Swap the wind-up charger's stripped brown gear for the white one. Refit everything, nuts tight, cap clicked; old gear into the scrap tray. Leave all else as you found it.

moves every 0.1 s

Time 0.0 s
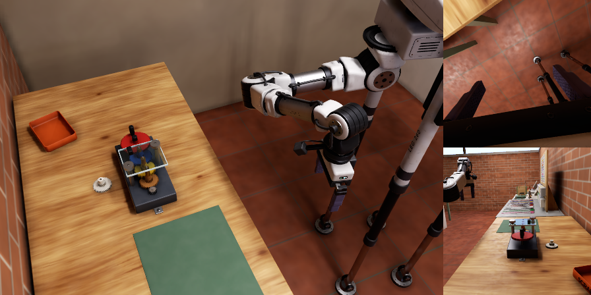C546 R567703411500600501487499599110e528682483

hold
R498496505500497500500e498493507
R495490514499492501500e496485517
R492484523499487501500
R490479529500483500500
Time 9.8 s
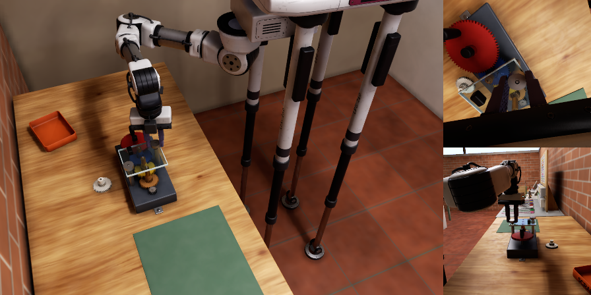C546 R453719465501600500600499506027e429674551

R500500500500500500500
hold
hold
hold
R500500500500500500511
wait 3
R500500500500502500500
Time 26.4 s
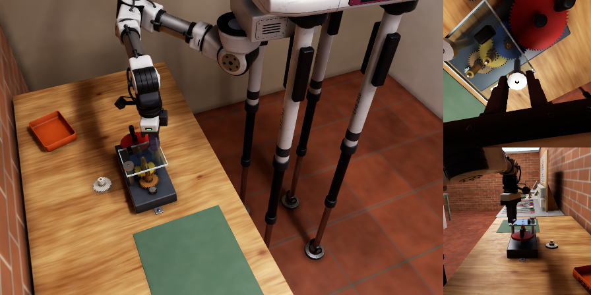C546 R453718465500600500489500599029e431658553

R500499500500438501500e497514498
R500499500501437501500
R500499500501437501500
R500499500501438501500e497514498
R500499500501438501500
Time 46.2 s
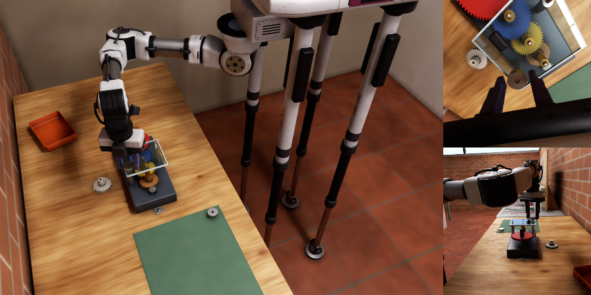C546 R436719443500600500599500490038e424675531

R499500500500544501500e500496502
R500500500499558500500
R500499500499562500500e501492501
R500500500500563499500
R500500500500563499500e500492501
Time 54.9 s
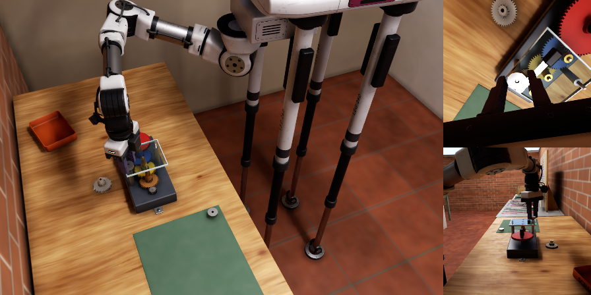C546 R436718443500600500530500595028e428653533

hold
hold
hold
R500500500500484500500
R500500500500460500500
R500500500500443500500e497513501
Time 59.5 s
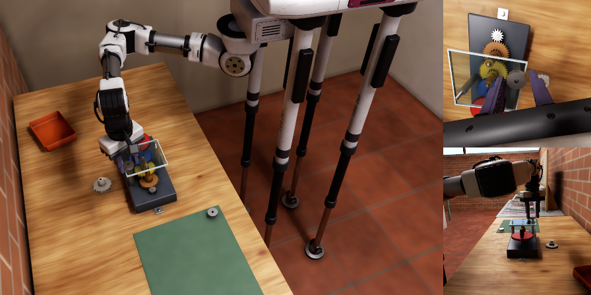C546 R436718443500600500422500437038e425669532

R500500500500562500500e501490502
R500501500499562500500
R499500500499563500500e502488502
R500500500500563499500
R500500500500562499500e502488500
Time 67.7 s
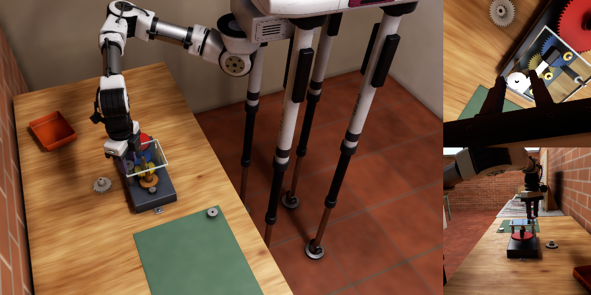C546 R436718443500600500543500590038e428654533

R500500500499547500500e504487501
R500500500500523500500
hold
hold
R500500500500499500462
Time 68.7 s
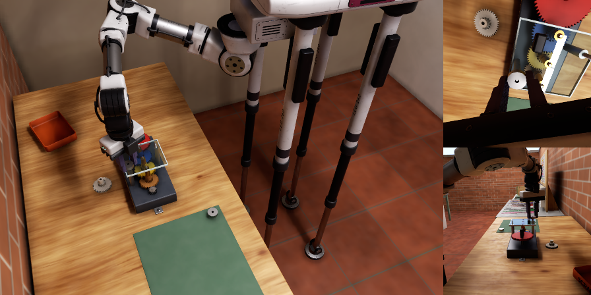C546 R436718443500600500567500574028e429651533

R500499500500461500500e497510501
R500499500500443500500
R500499500500438500500e496515502
R500499500500438500500
R500499500500438500500e497513501
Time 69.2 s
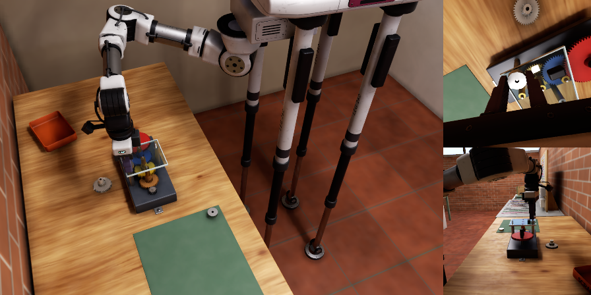C546 R436718443500600500473500596028e427658533

R500499500500437500500
R500499500500437501500e498510499
R500499500500438501500
R500499500500438501500e499508498
R500498500501437500500
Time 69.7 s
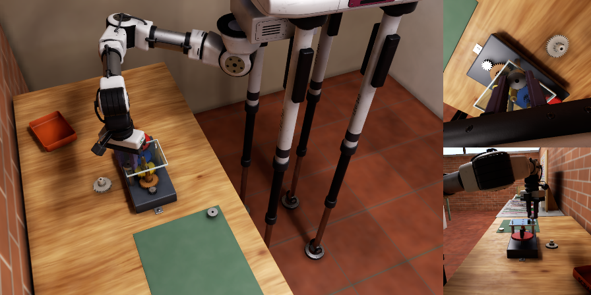C546 R436718444500600500401500517028e426664533

R500498500501437501500e499508497
R500498500500437501500
R500498500500438500500e499507498
R500498500500438500500
R500498500500437500500e499507499
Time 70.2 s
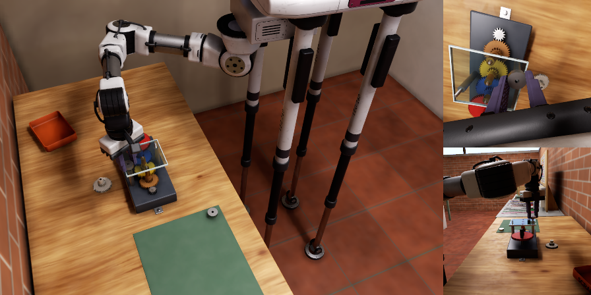C546 R436718443500600500442500418027e425669532

R500498500500437500500
R500498500500438500500e499507500
R500498500500438501500
R500498500500437501500e500503498
R500499500500437500500
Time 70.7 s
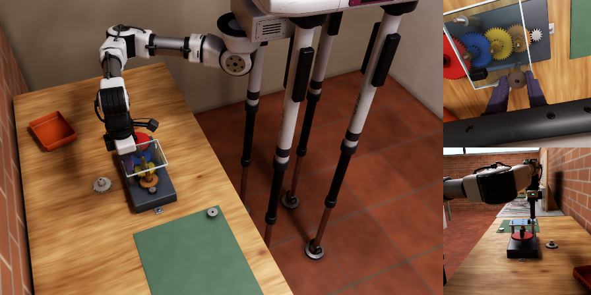C546 R436717443500600500539500408027e425673532

R500500500500437500500e500504500
R500500500500438500500e501489501
R501500500501438501500e501487501
R500499500500453500500
R500500500500477500500
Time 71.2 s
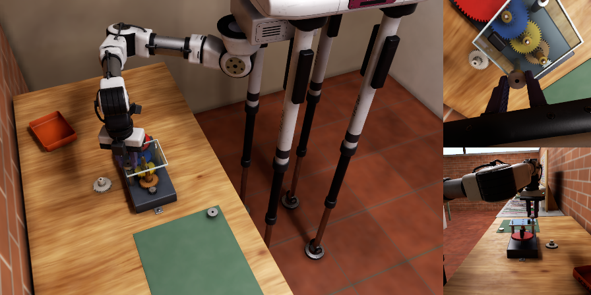C546 R436717443500600500600500492027e425672532

hold
hold
R500499500
R500494500
R501490499500503500500
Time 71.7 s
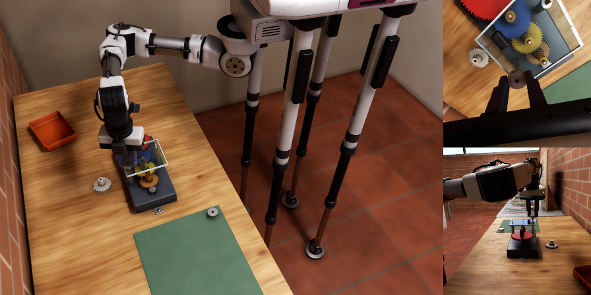C546 R436716443500600500600500492027e425672532

R503489492500517499500e500489491
R506494483500534499500e500488482
R509508471500547500500e499495471
R513523461500552500500e499504463
R515530456499554500500e501505457
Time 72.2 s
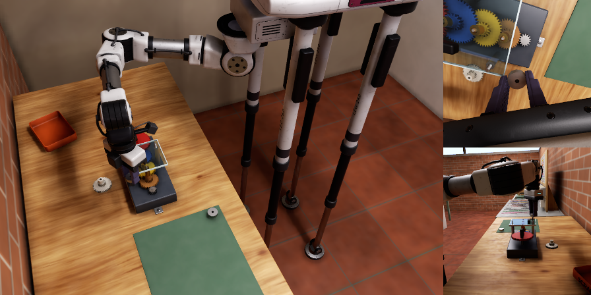C546 R440718432500600500577500437027e425669520

R515532456499554500500e503509457
R515531456499554500500e505511457
R515532456500554500500e508511455
R514534459500554500500e509515460
R512534466499551500500e509516467
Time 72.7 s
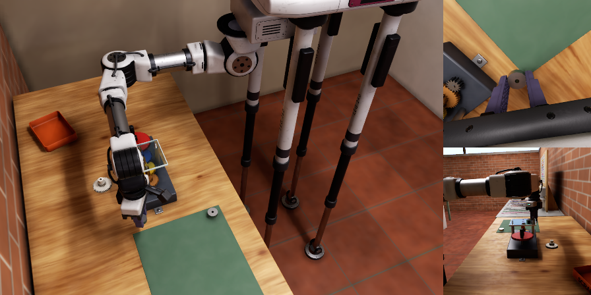C546 R448737408500600501482501402027e428674497

R507530479499537500500
R503525491499521500500
R500518498500509500500
R500512500
R500506500
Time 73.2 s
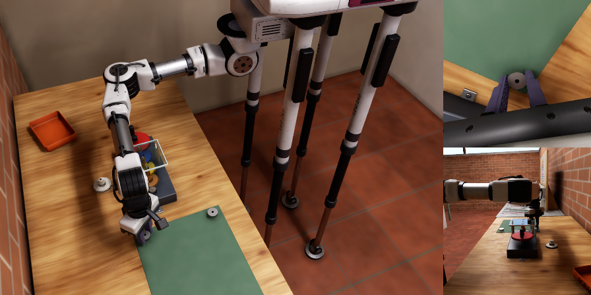C546 R449746404500600500455500411027e430681492

hold
hold
R500500500500500500500
hold
hold
hold
R500500500500500500514
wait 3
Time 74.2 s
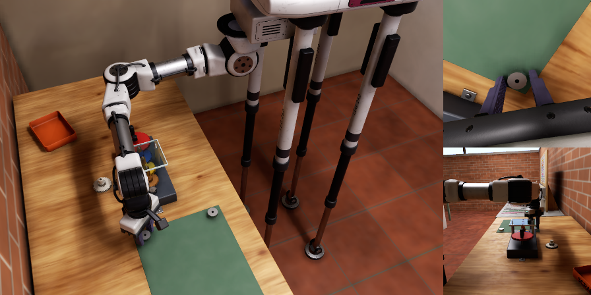C546 R449746404500600500455500411038e430681492

hold
hold
R500498500
R500493500
R499484504500506500494
R497472512500523500500
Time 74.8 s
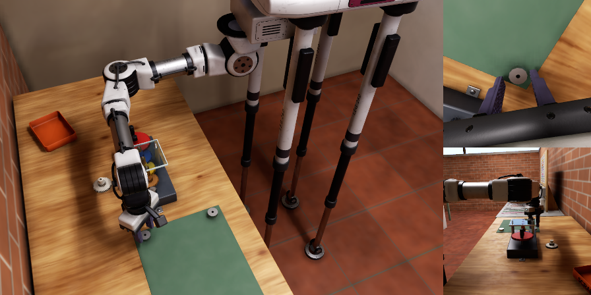C546 R449742405500600500449500414041e429679492

R494463521500538500500e493479523
R491461531500546500500e492476530
R490462537500548499500e492477538
R489463540500548499500e494479539
R489465541500548499500e496479542
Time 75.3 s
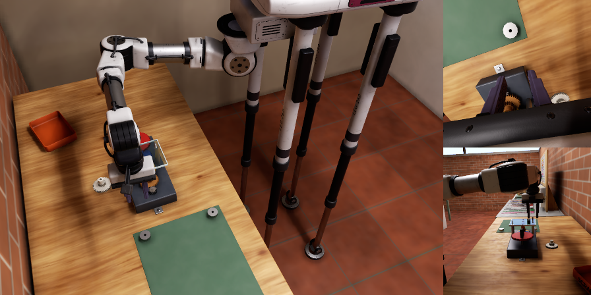C546 R444722422500600499402500479035e426668509

R489468543501549499500e499478542
R488472545501549499500e501480545
R487478548501549500500e504481548
R487484550500549500500e507484552
R487489550500549500500e510486553
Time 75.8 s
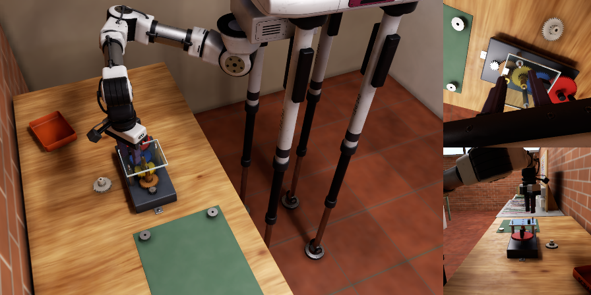C546 R438710447499600499422500563035e427658533

R488495544500546499500e511490546
R491505531500538499500e509495532
R495511517500527499500e506497517
R498508507501514500500e502499506
Re500500501
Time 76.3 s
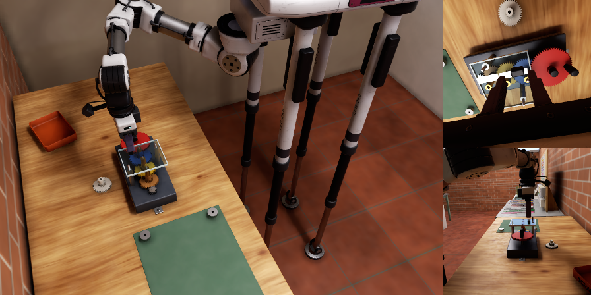C546 R435712458500600500462500593035e431655548

hold
hold
R500509499e498501500
R500517499e497505499
R500518499e497507500
R500515500e498508500
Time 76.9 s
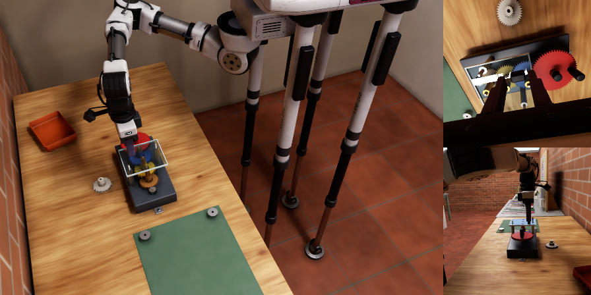C546 R435717458500600500462500593035e430657548

R500508500e499504501
Re500501501
hold
R500499500500500500465
hold
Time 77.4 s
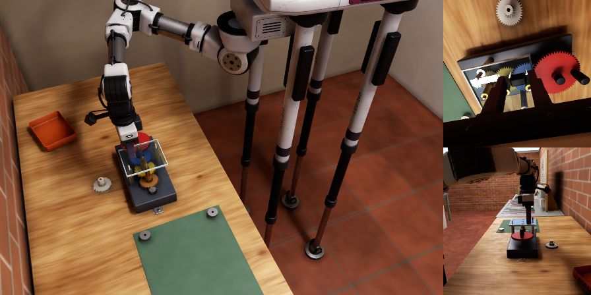C546 R435719458500600500462500592035e429658548

R500500500
hold
hold
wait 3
R500490500
R501479498
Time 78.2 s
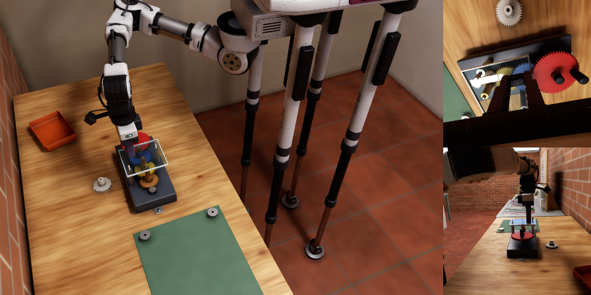C546 R435718458500600500462500592023e430658548

R505475487
R511479474
R516488460e494489458
R520496451e494492449
R522501446e495497444
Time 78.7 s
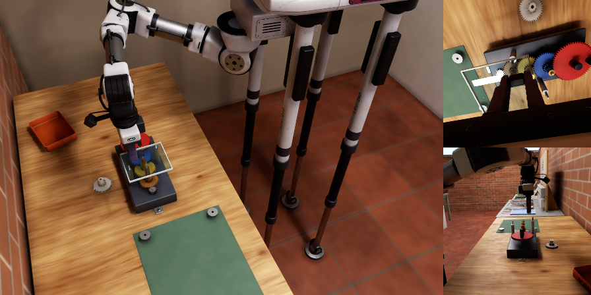C546 R441710443500600501462499592023e428652532

R522502446e498501444
R522502447e502501445
R521505447499500499500e506502445
R521509447e509504445
R521515449e511509447
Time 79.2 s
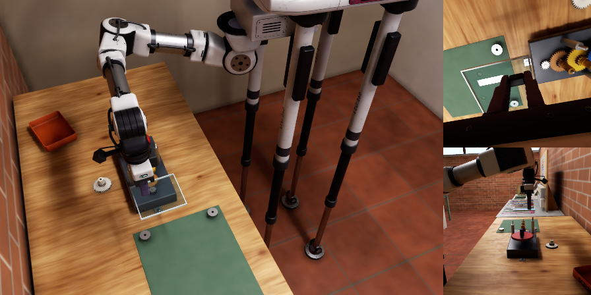C546 R451711418500600501462500593023e429653502

R520521451e513513449
R519526452e515516452
R519528453e518517452
R519529453e521519453
R519529453e524519455
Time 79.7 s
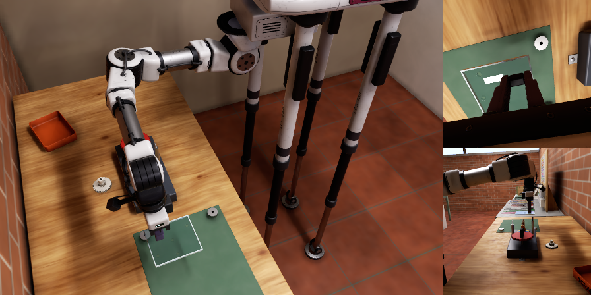C546 R462725390500600501462500593023e438661477

R518530454
R517531457
R515533462
R509531476
R503527490e509514489
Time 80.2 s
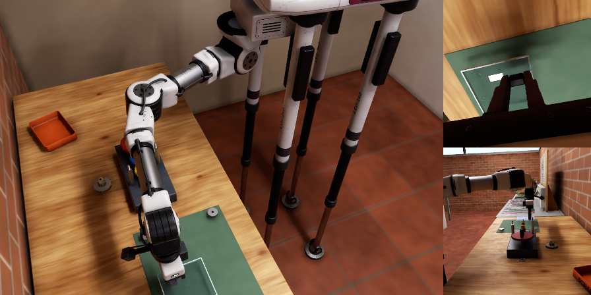C546 R471741370500600500462500592023e452673458

R499518498e502507497
R500510500
R500505501
hold
hold
R500500500500500500500
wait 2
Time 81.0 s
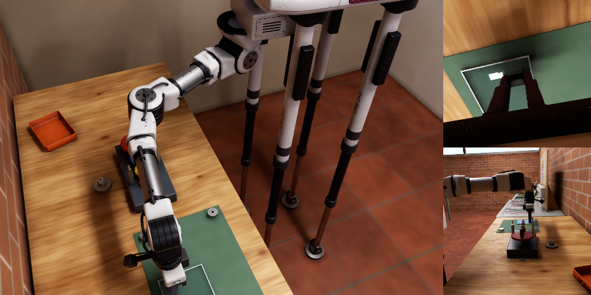C546 R470745369499600500462500592023e452674457

hold
R500500500500500500512
hold
hold
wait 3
R500498500
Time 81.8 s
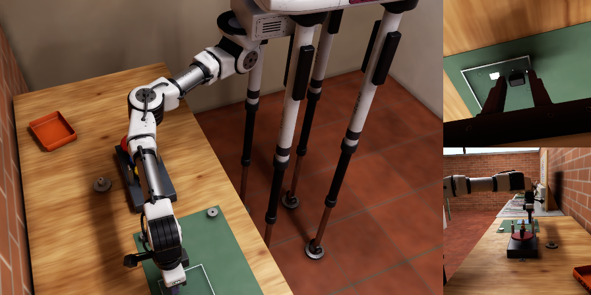C546 R470745369499600500462500592035e452674457

R500491501500500499500
R498482505500502499491
R494474517501506500500
R489471530500510500500e477480525
R485475541500511500500e471478536
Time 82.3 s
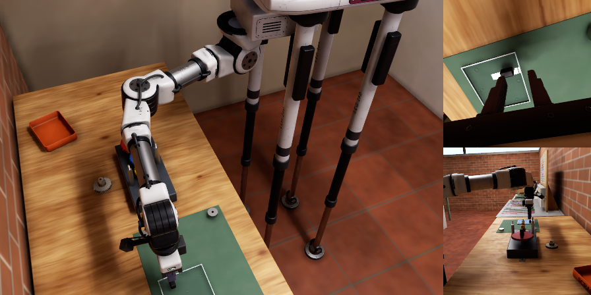C546 R468736376500600500469500595028e447669463

R483480547500511500500e470482542
R484483550501511499500e472483546
R484484550501512499500
R483483550501512500500
R483483551501511500500
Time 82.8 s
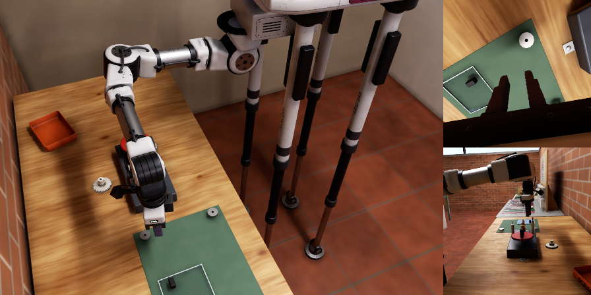C546 R460726401500600500489500599026e433660487

R483483550500511500500e485484551
R483483550500512500500e489483551
R483483550501512500500e492485552
R483484551501511499500e495488553
R483485550501511499500e498488554
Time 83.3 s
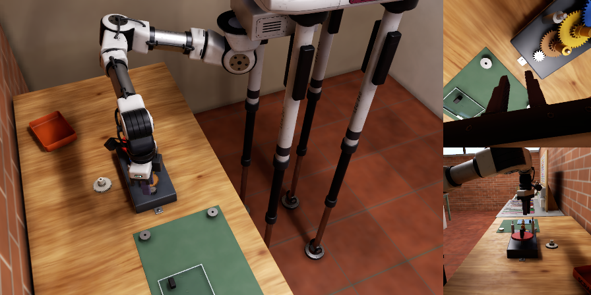C546 R451718427500600500509501600026e427653514

R483487551501512500500e501491555
R482490551501512500500e505492554
R482493552500511500500e508496556
R482497552500511500500e511497557
R483500552500512500500e515498555
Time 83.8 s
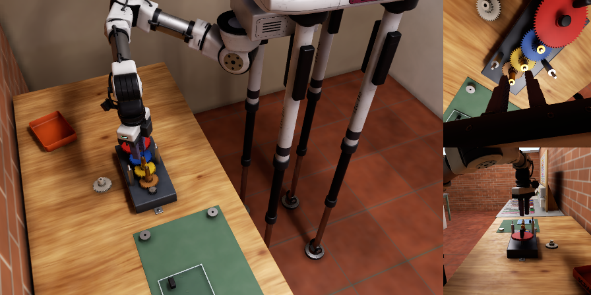C546 R442713454500600499530501595026e430649543

R482501552501512500500
R484504549501511499500
R486512541501511499500
R490520529501509500500
R495522514500505500500e505507512
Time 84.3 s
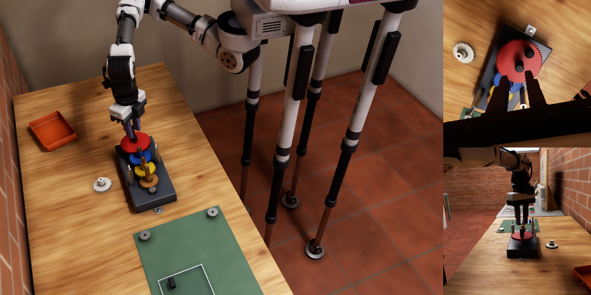C546 R435716476501600500547500588026e439653566

R499520503500502500500
R500516500
R500511499
R500505500
hold
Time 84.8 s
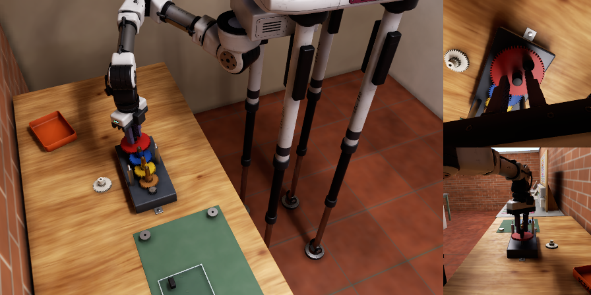C546 R435725477500600500549500587026e438655567

R500500500500500500474
hold
R500500500
hold
hold
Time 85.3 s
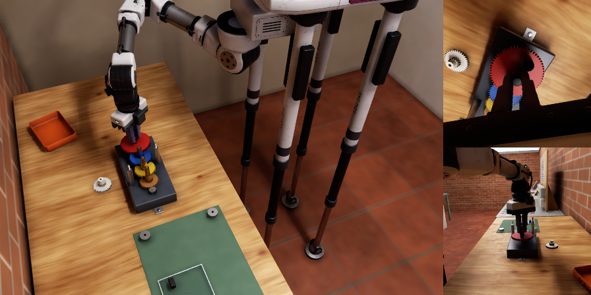C546 R435725477500600500550500587015e438655567

hold
R500495500
R500488500
R502477499500499500500
R505472494
R516475481500498500500e495484481
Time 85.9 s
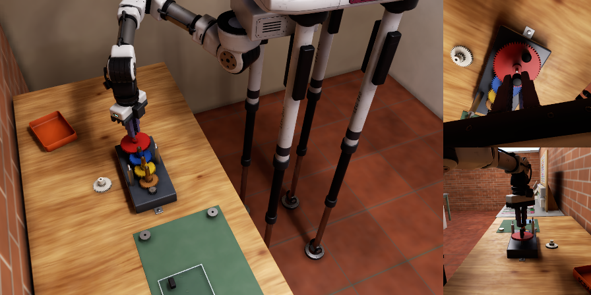C546 R435717477500600500549500587015e439652566

R528483467500497500500e488484466
R535492459500496500500e484487455
R537499457500497500500e484491450
R537507458500497500500e485496447
R536515459500497499500e487501446
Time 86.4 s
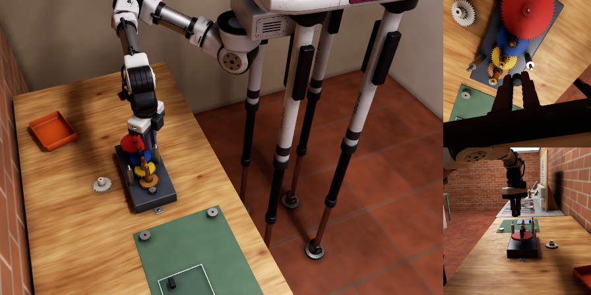C546 R452713457500600501544500590015e432646543

R534522460499496499500
R533526461499496500500
R533528462499497500500
R533529462499497500500
R532529462499497500500e502513445
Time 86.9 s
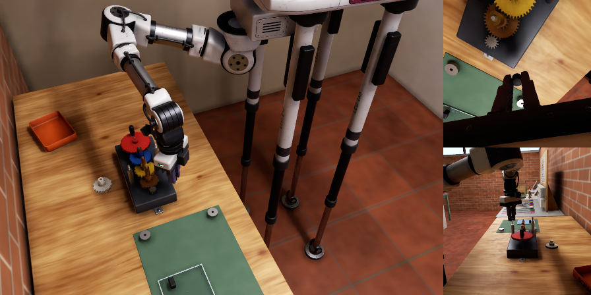C546 R470727436500600500538500592015e428651514

R531529463500497500500e506514445
R528531467500497500500e508518450
R524534473499497500500e508521459
R514531484499497500500e505518475
R505525493e502514488
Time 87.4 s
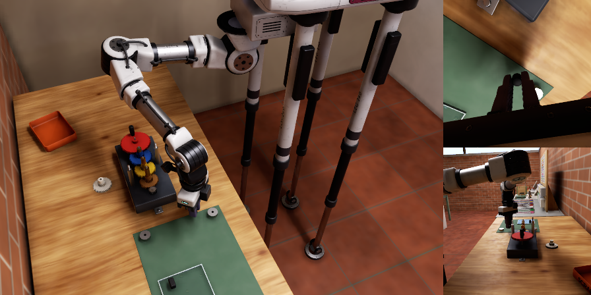C546 R483743421500600501533500594015e431660491

R500516499
R500509500
hold
hold
R500500500
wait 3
R500500500500500500511
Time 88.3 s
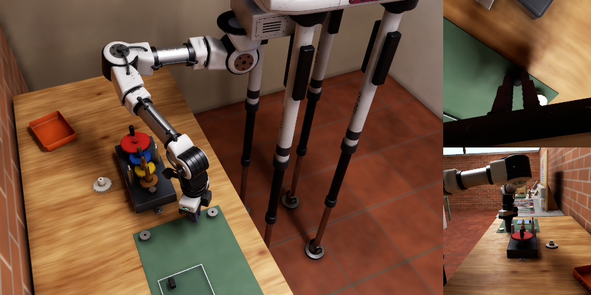C546 R483747421500600500533500595015e431662490

hold
hold
hold
R500497500
R500491500
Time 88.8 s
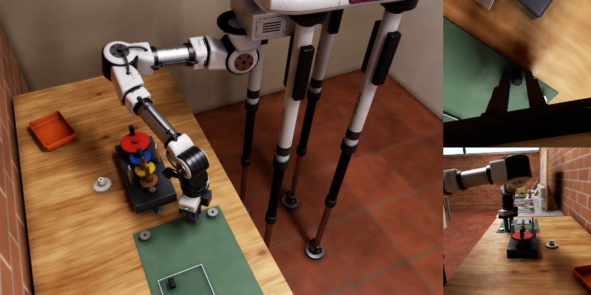C546 R483747421500600500533500594026e431662490

R497482503500501500500
R490471511500502500500
R483466520500502500503e494478532
R475467529500503500500e493478543
R472471533500503500500e493481550
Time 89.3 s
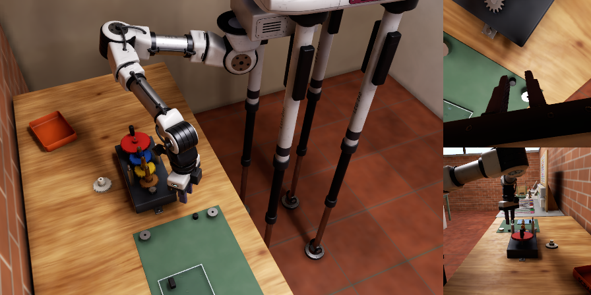C546 R475731430500600500536500593029e429654502

R470472535500503500500e496484552
R470473536501503500500e499485553
R469472536501503500500e502487554
R469474536501503500500e505489553
R468477536501503500500e508491552
